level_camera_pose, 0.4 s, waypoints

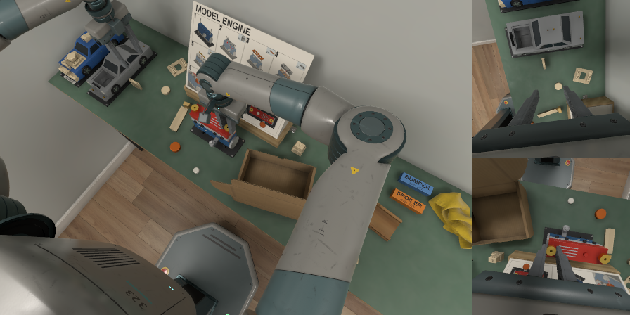R -75 707 368, 0 100 0, -83 0 56, 23. L -414 656 630, 0 100 0, 57 0 82, 64. Base. Camera 1698, -6 94 35, 100 7 0
R481677342500600500417500556023 L396664408500600500557500582064 B500500500

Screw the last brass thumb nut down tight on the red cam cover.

R481677342500600499506500600013
